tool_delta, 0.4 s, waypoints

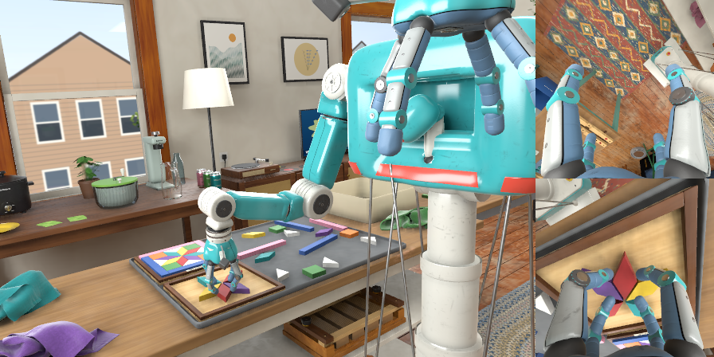R -142 432 957, -4 99 16, -83 -12 54, 44, tips 0 -29 124, 29 0 124, 0 29 123, -28 0 123. L 140 31 323, 0 100 -1, -59 1 81, 126, tips 0 73 123, 73 0 123, 0 -73 123, -73 0 123. Base. Camera 479, -1 18 98, 100 7 0

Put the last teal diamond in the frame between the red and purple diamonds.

R391520500510501547501t500499500i500500500m500500500r500500500 L500500500
